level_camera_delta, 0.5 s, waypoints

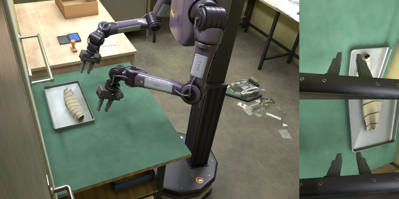R -315 994 1447, -35 92 -15, -85 -38 -37, 32. L -179 993 1130, -36 92 -15, -85 -39 -36, 32. Base. Camera 1086, 3 63 77, 100 -5 0

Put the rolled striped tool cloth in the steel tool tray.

R499501502500500499500 L500501499500500499500 B500500500
